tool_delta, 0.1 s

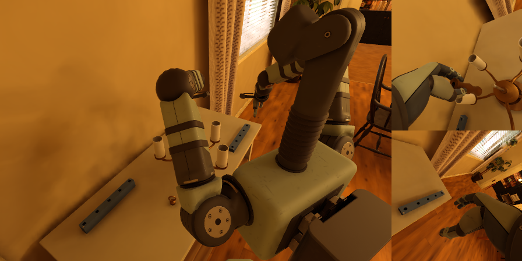R 291 550 892, 0 100 0, 28 0 96, 63, tips 12 1 105, 20 77 105, 5 77 105, -9 33 55. L -74 500 792, -1 100 -1, 48 -1 -87, 14, tips 12 -25 104, 20 -50 105, 5 -53 105, -8 -36 47. Base. Camera 1642, -1 60 80, 100 2 0

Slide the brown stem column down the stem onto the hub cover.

R500500500500500500500t500500500i500499500m500500500r500500500 L530508499500500500486t501487496i499505498m500507497r500500500 B500500500
